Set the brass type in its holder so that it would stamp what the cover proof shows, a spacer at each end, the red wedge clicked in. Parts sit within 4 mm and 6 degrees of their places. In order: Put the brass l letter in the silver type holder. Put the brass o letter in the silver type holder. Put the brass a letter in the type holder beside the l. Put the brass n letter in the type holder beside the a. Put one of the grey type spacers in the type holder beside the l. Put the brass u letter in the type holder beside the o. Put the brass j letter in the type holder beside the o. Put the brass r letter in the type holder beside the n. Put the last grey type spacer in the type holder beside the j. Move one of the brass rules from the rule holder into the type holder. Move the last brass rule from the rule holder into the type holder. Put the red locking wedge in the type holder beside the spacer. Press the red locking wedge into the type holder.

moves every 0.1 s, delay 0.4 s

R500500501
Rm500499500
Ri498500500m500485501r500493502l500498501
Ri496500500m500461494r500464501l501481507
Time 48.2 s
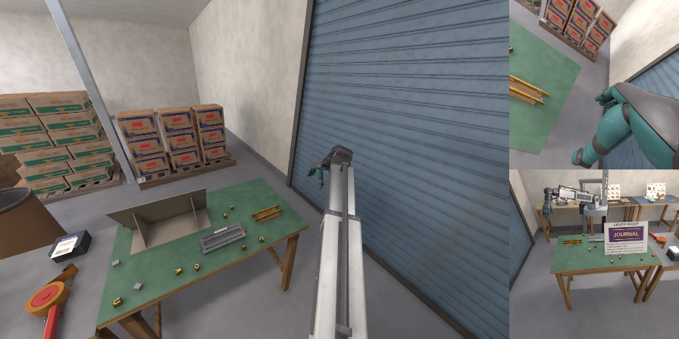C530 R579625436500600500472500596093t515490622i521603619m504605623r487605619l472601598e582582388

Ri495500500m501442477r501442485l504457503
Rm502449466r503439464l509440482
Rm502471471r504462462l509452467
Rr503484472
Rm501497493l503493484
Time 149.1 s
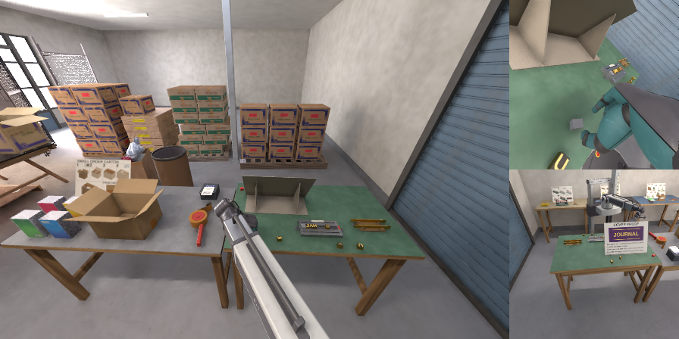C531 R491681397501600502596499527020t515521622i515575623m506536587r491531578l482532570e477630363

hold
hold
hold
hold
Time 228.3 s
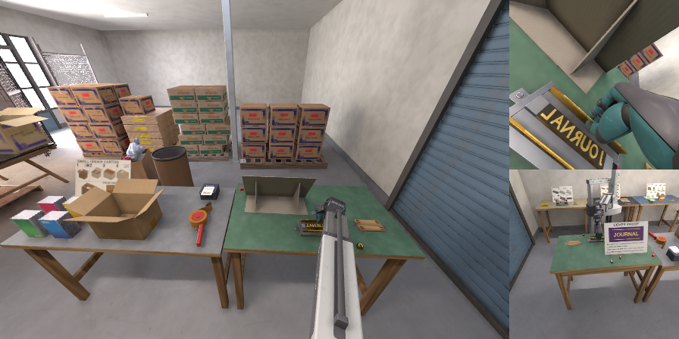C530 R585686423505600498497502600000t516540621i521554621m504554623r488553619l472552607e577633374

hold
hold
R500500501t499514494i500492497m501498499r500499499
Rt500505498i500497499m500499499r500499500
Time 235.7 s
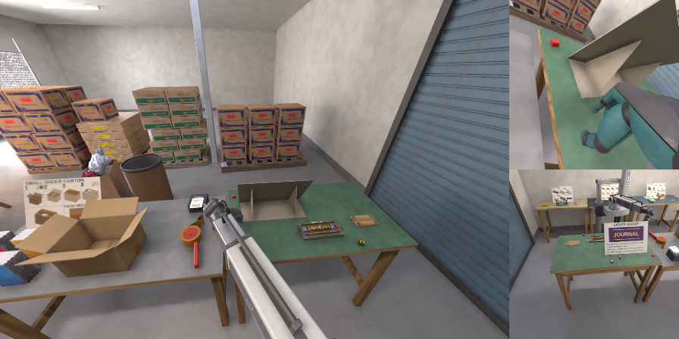C530 R471678412500600500569500573020t515521622i515574623m506537587r491531578l482532570e469627365

B516520480
B508510490
hold
hold
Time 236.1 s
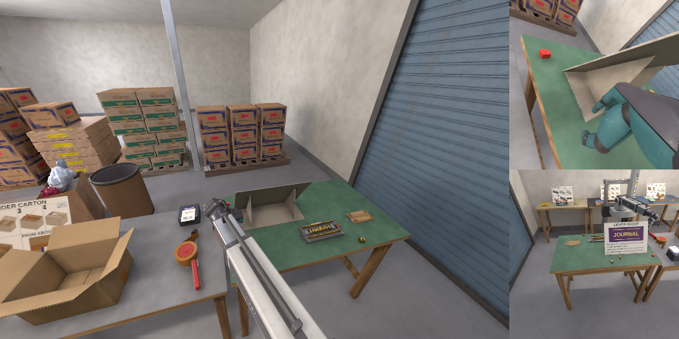C530 R473679410500600500568500574020t515521622i515574623m506537587r491531578l482532570e471628364

hold
hold
hold
hold
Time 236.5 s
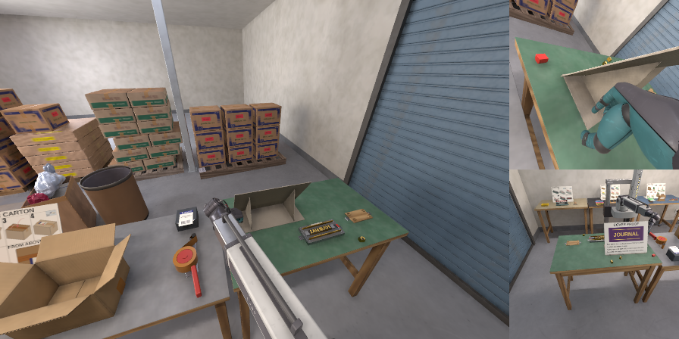C531 R470683404500600500567500575020t515521622i515574623m506537587r491531578l482532570e468632359

R490501505500501501500
R477502511501503502500
R467502522503505503500
R463502533505507504500
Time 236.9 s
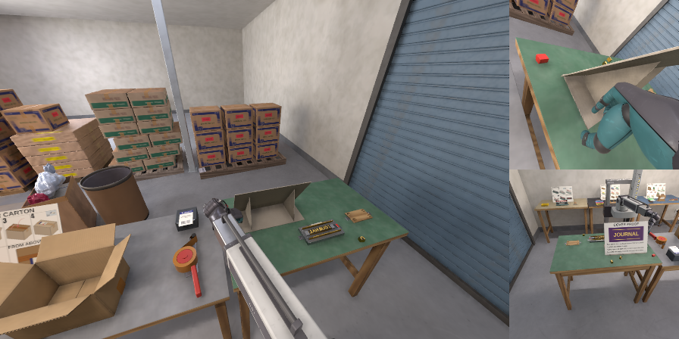C531 R475676405500600500567500575020t515521622i515574623m506537587r491531578l482532570e472625361

R466501543506509505500
R472500549506511506500
R482500553507511506500
R493501556508509506500
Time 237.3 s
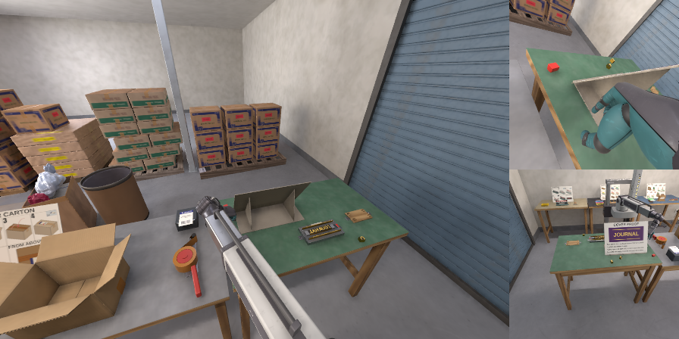C531 R463677412497600503571500571020t515521622i515574623m506537587r491531578l482532570e464626366

R505503556507507505500
R512506551506505504500
R512511537504504503500
R508514521503503502500
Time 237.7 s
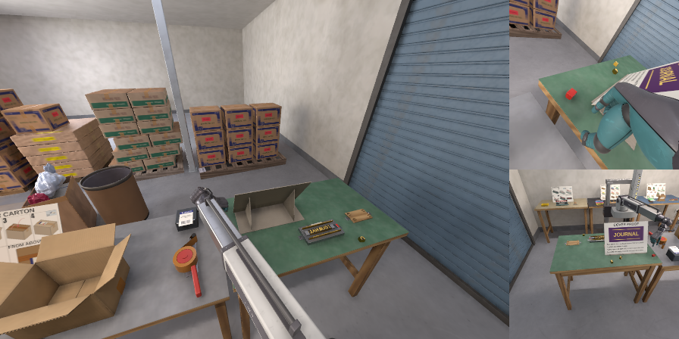C531 R452677434490599513581500559020t515521622i515574623m506537587r491531578l482532570e451627385

R505509509
R502503502
R501500500
hold
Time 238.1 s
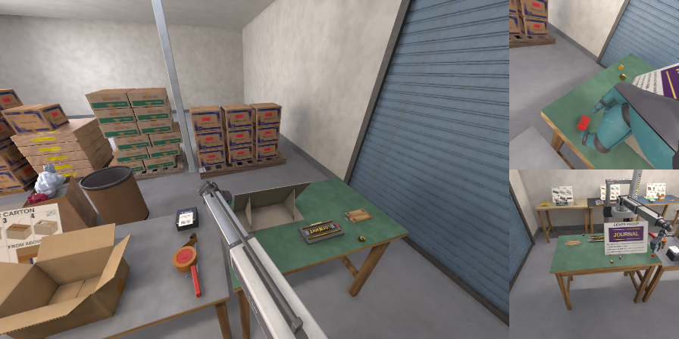C531 R455681453487597521585501552020t515521622i515574623m506537587r491531578l482532570e453631403

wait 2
R502506502500498500500
R502513503500497500500
R502515502500498500500
R501513501
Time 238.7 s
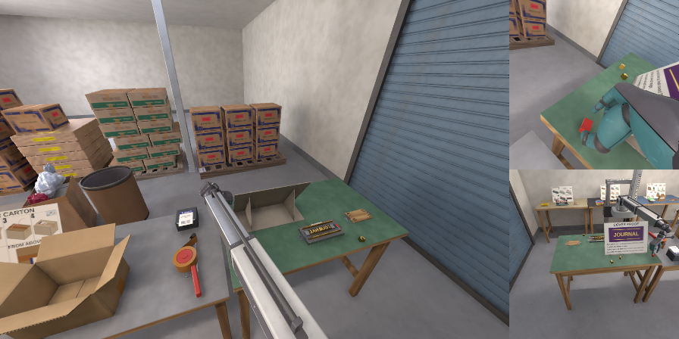C531 R456683455486597522586500552020t515521622i515574623m506537587r491531578l482532570e453633405

R501507500500499500500
hold
hold
hold
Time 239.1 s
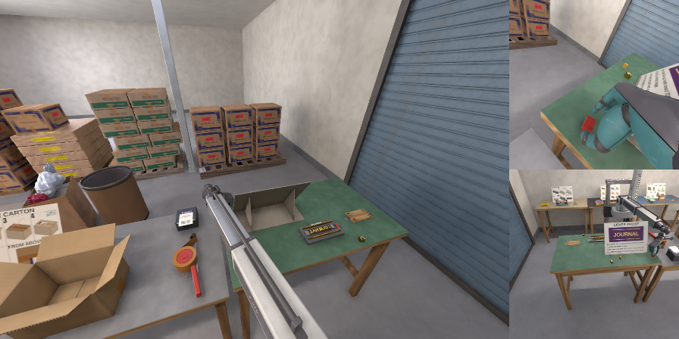C531 R456687455486597522584500554020t515521622i515574623m506537587r491531578l482532570e454637405

Rt500504500i500491500
Rt500505500i500490499
Rt500505500i500491499
Rt499505500
Rt500505500
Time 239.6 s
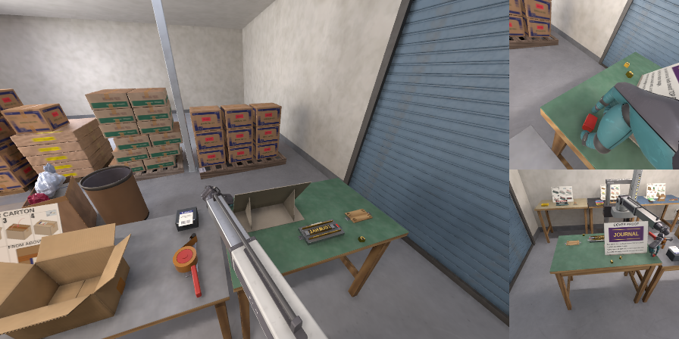C531 R457689455486597522584500555020t515521622i515574623m506537587r491531578l482532570e455639404

Rt500500499i500501500
Rt501505498i501498500m500499499
Rt501510496i501491498m500498496r500499496l501500497
Rt501514496i502486497l502499496
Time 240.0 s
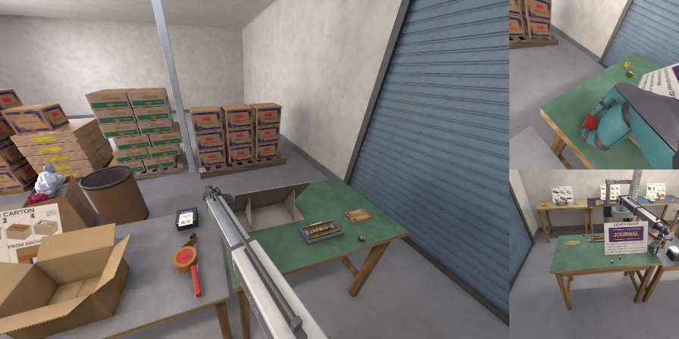C531 R457689455486597522584500555010t515526622i515565622m506537587r491531578l482532570e455639404

Rm500498496r500499496
R501492501i502487497m500498496r500499496l502500496
R502479501m500498496r500499496l501500496
R508465500m500499496r500499496l501499496
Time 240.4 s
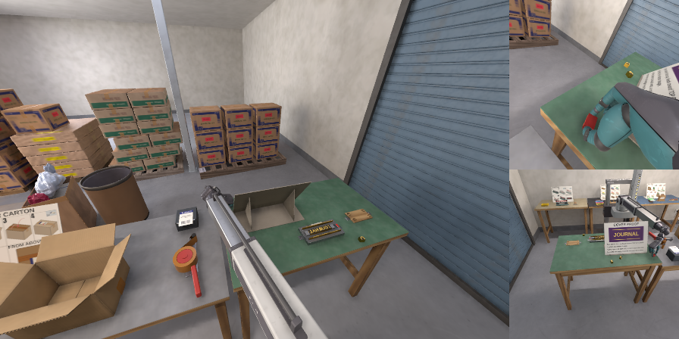C531 R457689455486597522584500555007t515528621i516565623m506536586r491531577l482532569e455639404

R519454498m501499496r500499496l501500496
R528448497499499500500m501499496r500499496l501500496
R535448498499498500500t502513496m500499496r500499496
R541453500500496500500m500499496r500500496l500500498
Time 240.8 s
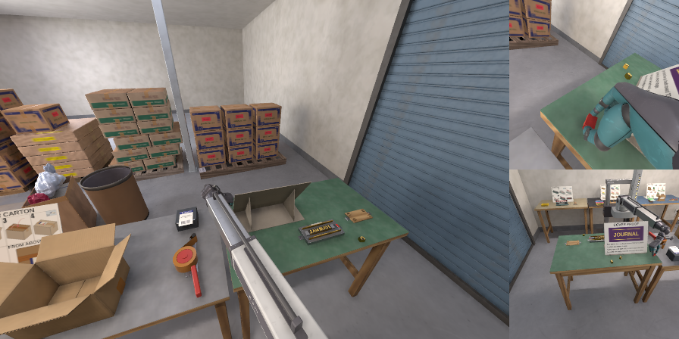C531 R457685455486597522584500555005t515529621i516564622m506533580r491530573l483531564e455635405

R549462504500493501500m500499496r500500496l500500498
R555472507499490501500
R559482511499487500500m500500497r500500497
R561490513500486500500
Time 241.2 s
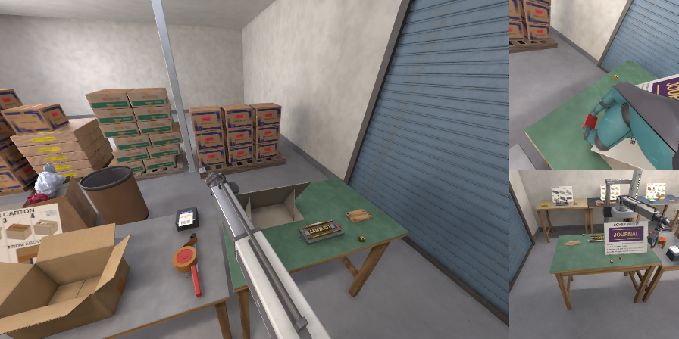C531 R468663454486597521583500556004t515529621i516564622m507532576r492529568l483531559e465616403

R562497514500485501500
R563499514500484501500
R563498514499485500500
R563497512499486500500
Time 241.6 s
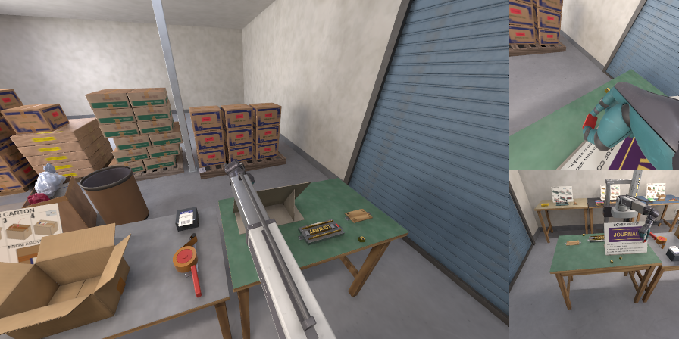C531 R490650457482597517573502568004t515529621i516564622m507531572r492528565l483531556e489605403

R563496511500486501500
R563495510500486501500
R563494509499487500500
R562495506499488500500
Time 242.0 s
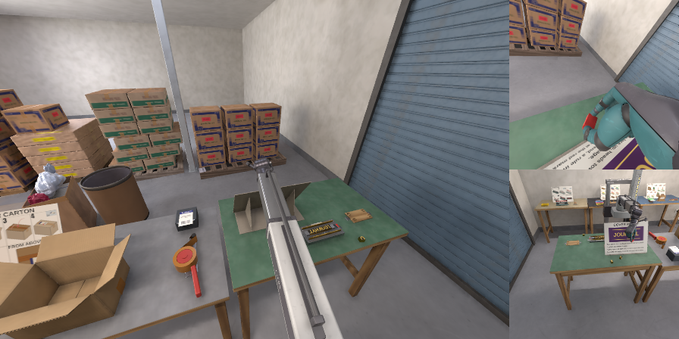C531 R517649463477597511556503583004t515529621i516564622m507532571r492528565l483531556e519603407

R562496503499488500500
R562499497499487500500
R562502491499487500500
R559507484499487500500
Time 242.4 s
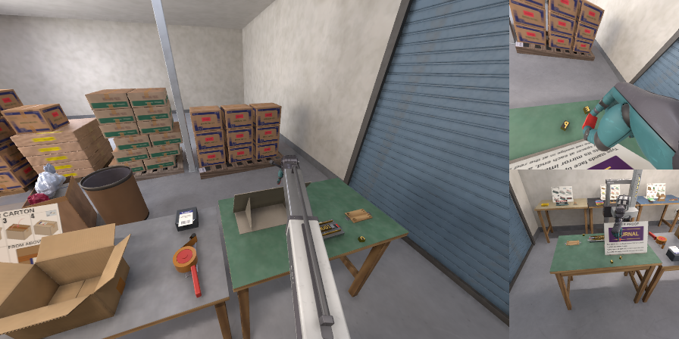C531 R545647467474596505537505593004t515529621i516564622m507532571r492528565l483531556e549601412

R555512477499487500500
R551516469499487500500
R546520464498487500500
R540523460498488500500
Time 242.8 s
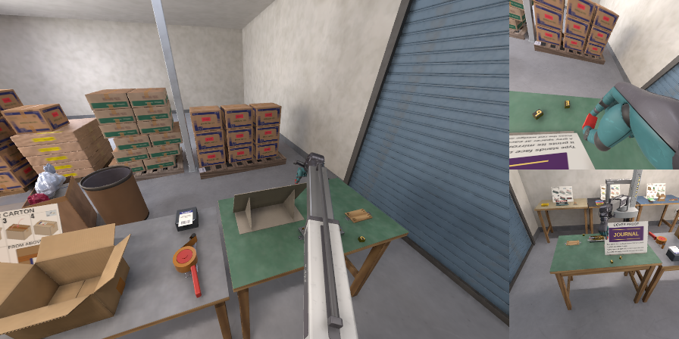C531 R572646465473596499518506598004t515529621i516564622m507532571r492528565l483531556e577600414

R534525457499489499500
R529528454499490499500
R526530452499491500500
R523530452498492500500t501512497i502486497m500501499
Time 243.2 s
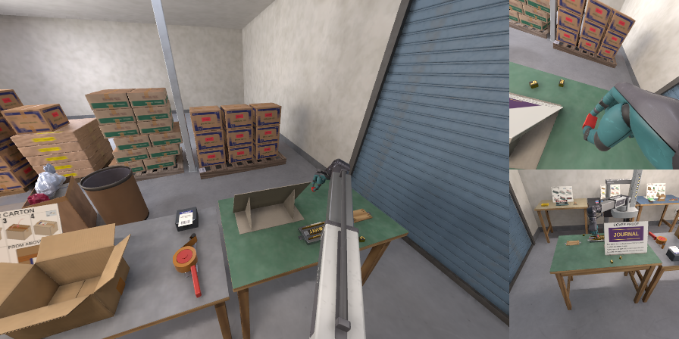C531 R595653452474596492498508600004t515529621i516564622m507532571r492528565l483531556e601606406

R521530453498492500500
R517528460499493500500
R511524473499495499500
R505517486t502515495i502489497
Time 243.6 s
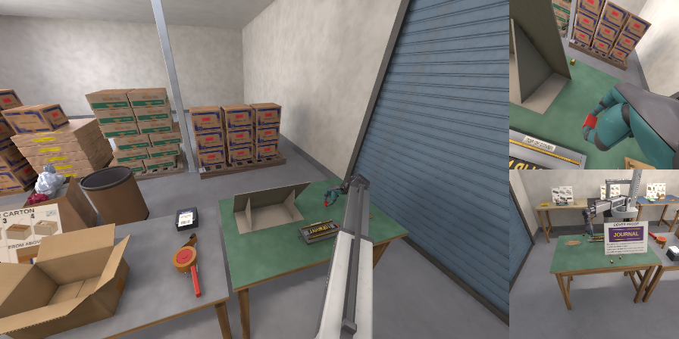C531 R609665432476596488483508598004t515529621i516564622m507532571r492528565l483531556e616616390

R502507495
R500502500
Rt502513496
hold
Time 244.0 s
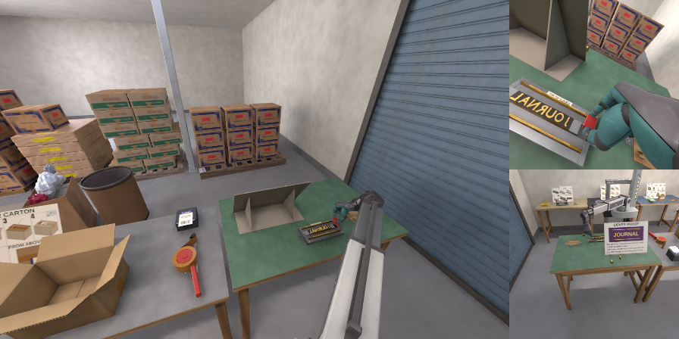C531 R616678414477596485473509596005t515527622i516562622m507533570r492528565l483531556e623627376

hold
R499499501500499500500
R498499500
R498500500
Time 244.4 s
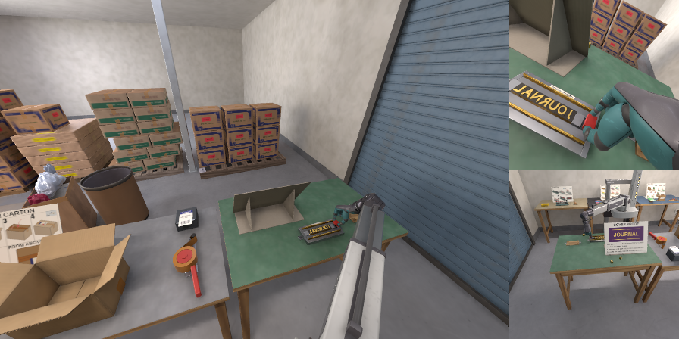C531 R617680413478596484473510596005t515528621i516564622m507533570r492528565l483531556e623628375

hold
R499500501
hold
hold
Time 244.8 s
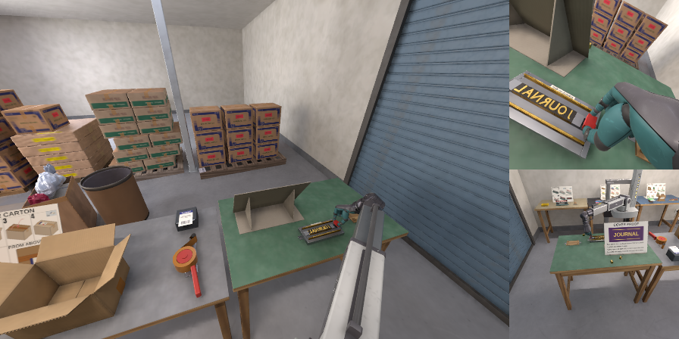C531 R616679413478596484472509596005t516528622i516564622m507533570r492528565l483531556e623628375

R500502502
R500504503
R500505503
R500505502
R500505501
R500505501
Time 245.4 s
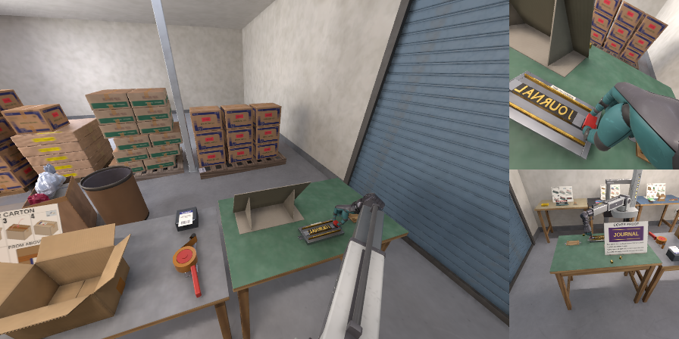C531 R616680413478596484472509596005t516528622i516564622m507533570r492528565l483531556e623628376

R499505501
R499504502
R499503503
R499503501503500501500
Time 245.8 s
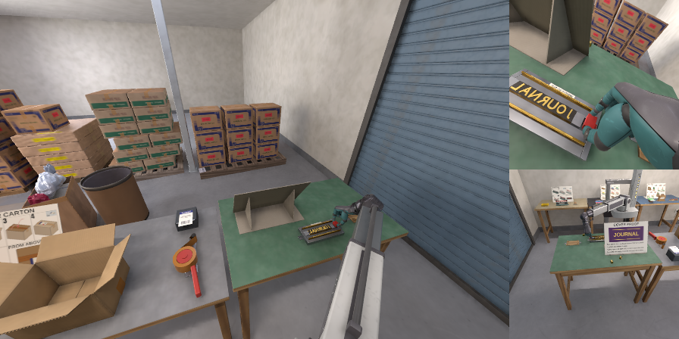C531 R617682414478596484472510596005t516528622i516564622m507533570r492528565l483531556e624630376

R500503499506500502500
R500503498506500502500
R500502498506500502500
R500501499
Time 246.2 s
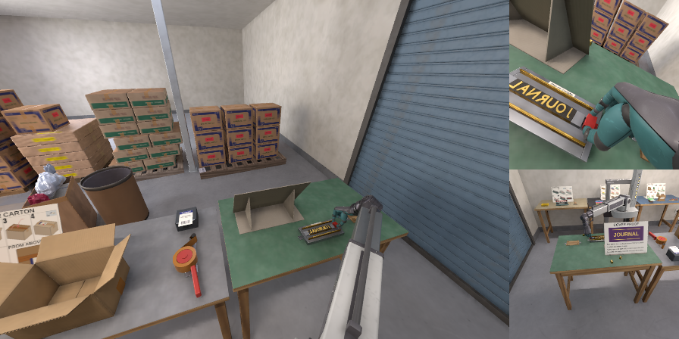C531 R617684414478596484472510596005t516528622i516563622m507533570r492528565l483531556e624632377

hold
hold
Rt501506499i500494499
Rt500501500i500501500r500500499
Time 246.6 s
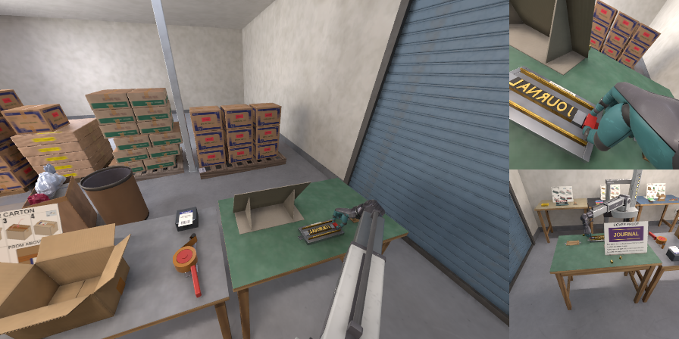C531 R617685414475597493472500596005t516528622i516563622m507533570r492528565l483531556e625635372

Rt500499500r500500499
Rr499500500
Rt500499500i501500500r499500500
Rr500500499
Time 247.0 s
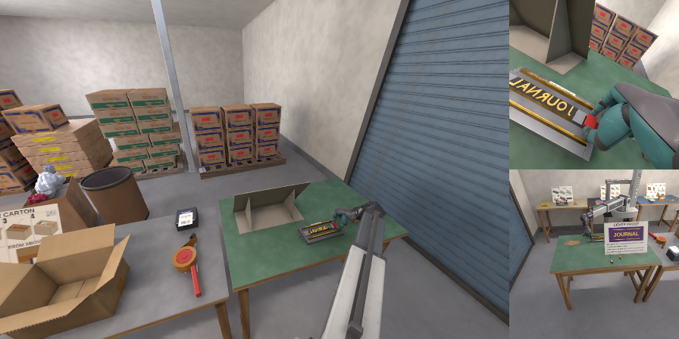C531 R617685413475597493472499596006t516528622i516564623m507533570r492528565l483531556e625635372

Rt500499500i500501500r500500499
R500500499
R499496500501500498500
R497489503502500495500
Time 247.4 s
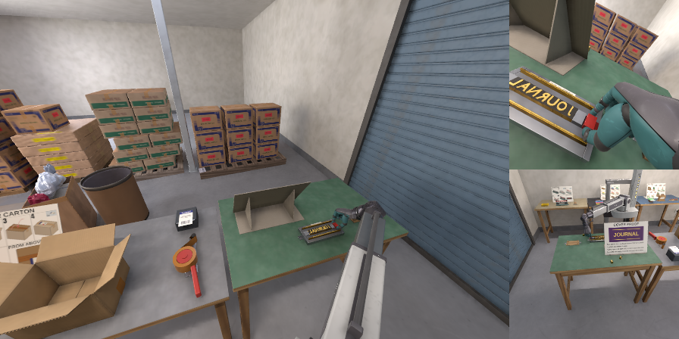C531 R617685413475597493472499596008t516526622i517565623m507533570r491528565l483531556e625635372

R494488508503500489500t500499500i499501500m500500503r500500502l500500502
R490494514504500481500i499502500m500502506r500501506l500500505
R490498514504500482500i499503500m500502508l500501510
R495499508503500490500i499503500m499502511l500501506
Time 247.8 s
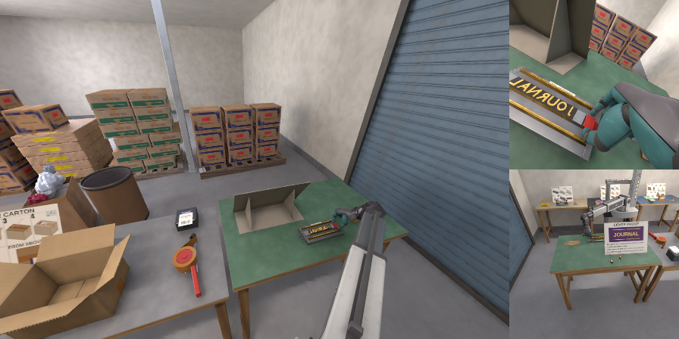C531 R617684413477597495472499596009t515525622i517566623m507533570r492528565l483531556e624635371

R499500503501500497500r500501503l500500504
Ri500502500m499501504r500501503l500500502
Rm500501503l500501502
R499501500m500501503r499501503l500501502
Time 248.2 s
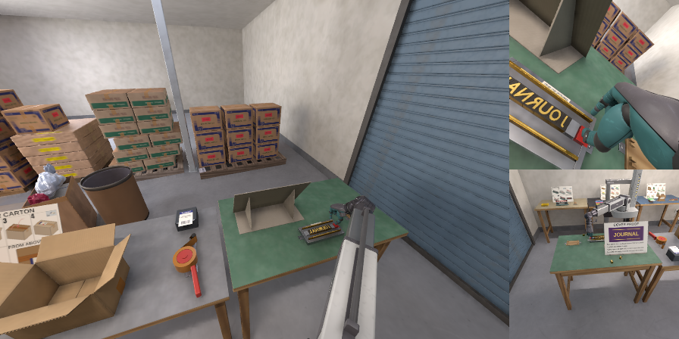C531 R614681418499600500472500596012t515525622i516569623m507534577r492529571l483531563e613630372

R499503500m500501503r499501503l500501502
R500505501m500501502r500501503l500501502
R500505501l500501502
R499504501r500500501l500500504
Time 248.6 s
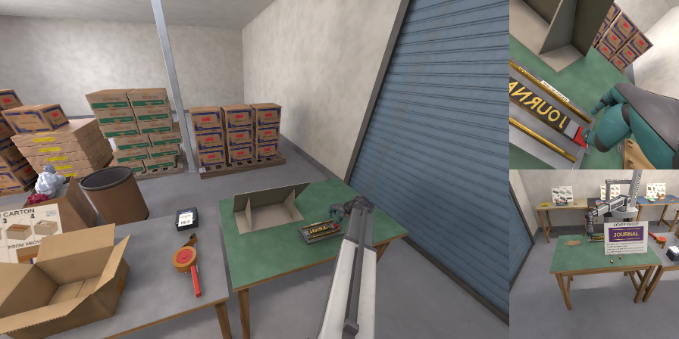C531 R614681419500600500472500596014t515524622i515571623m506535584r492530574l482531566e612630372

R499505500l500500503
R499507501t499499500
R500508501
R500508501t499498501
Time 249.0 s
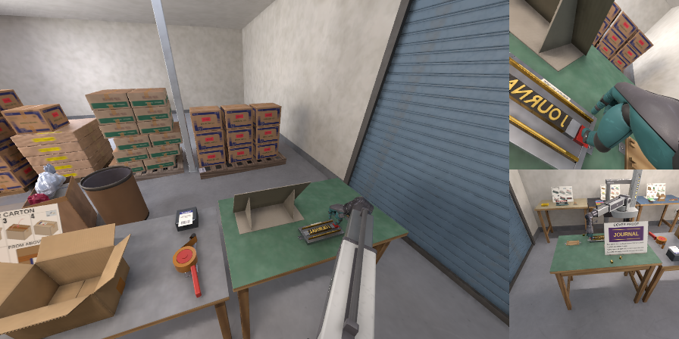C531 R614683419500600500472500596014t516525622i515571623m506536586r492531578l482532568e612631372

R500508501
Rt499498502
hold
R500501501t499497502
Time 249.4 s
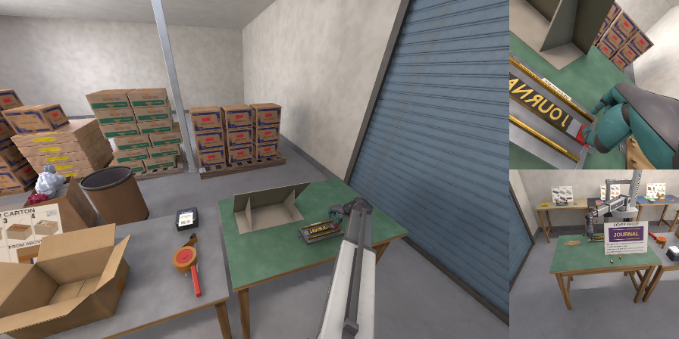C530 R615684419500600500472500596014t515525621i515571623m506536586r491531578l482532570e612632373

hold
hold
hold
R500502500500500500500
hold
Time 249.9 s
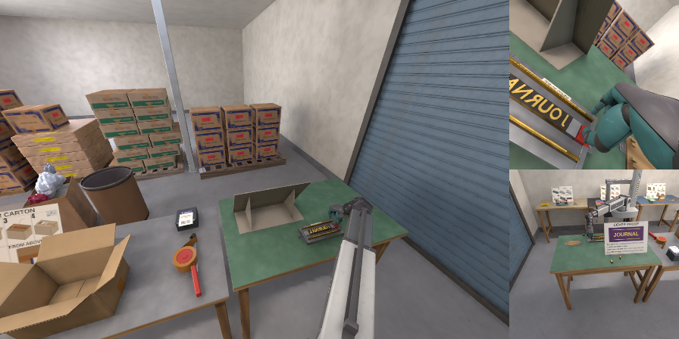C530 R615683419500600499472501596014t515525622i515571623m506536586r491531578l482532570e612631374

R499496501t498491501i499505500
R499486500501500500500t498485501i499509501
R497473495t500487499i500511500
R492464486t501490499i500511500
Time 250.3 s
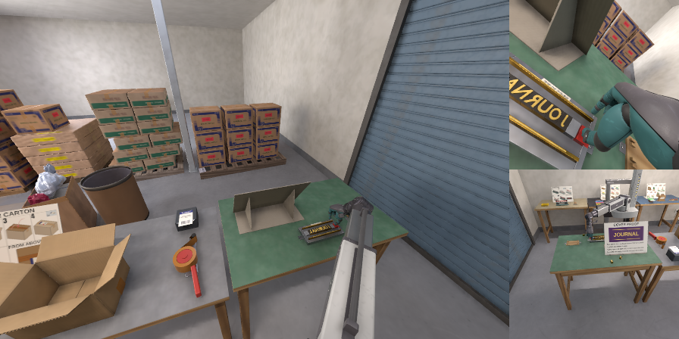C531 R615683419500600499472501596014t515525622i515571623m506536586r491531578l482532570e612631373

R488461477t501492499i500510499
R485463471i500507499
R486472472t500497500
R489484478
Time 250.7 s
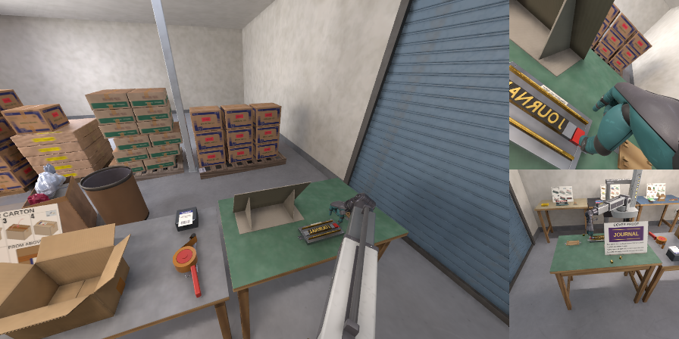C531 R614675417500600500472500596033t514511622i515581623m506537586r491531578l482532570e611626371

R493493487
hold
hold
hold
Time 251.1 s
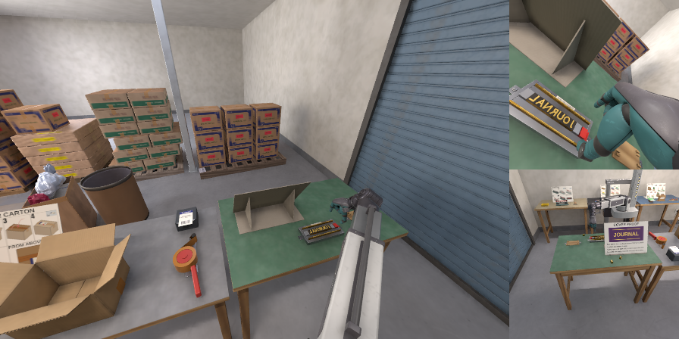C531 R608660405500600501472499596043t515505622i515589622m506537586r491531578l482532570e605613360

hold
hold
hold
hold
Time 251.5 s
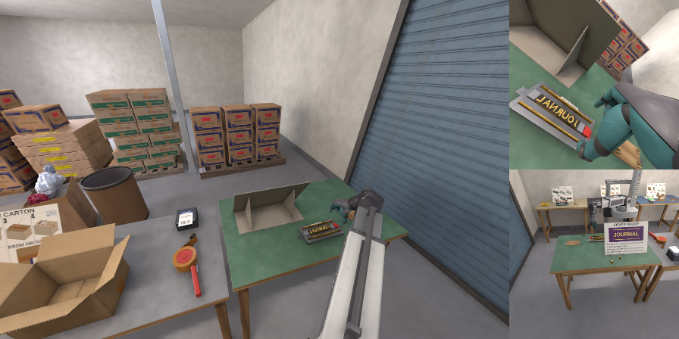C531 R607660403500600500472500596043t515505622i515589622m506537586r491531578l482532570e604612357

hold
hold
hold
hold
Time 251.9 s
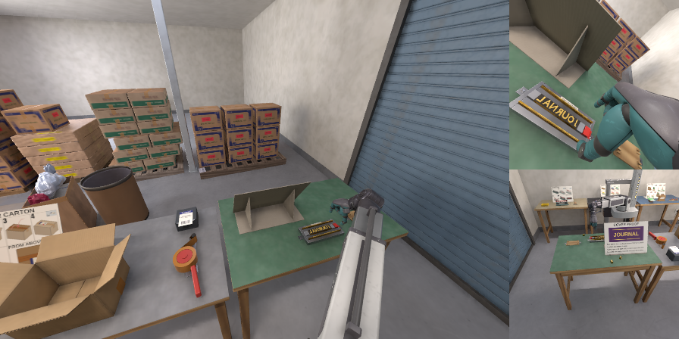C531 R607660403500600500472500596043t515505622i515589622m506537586r491531578l482532570e604612357

hold
hold
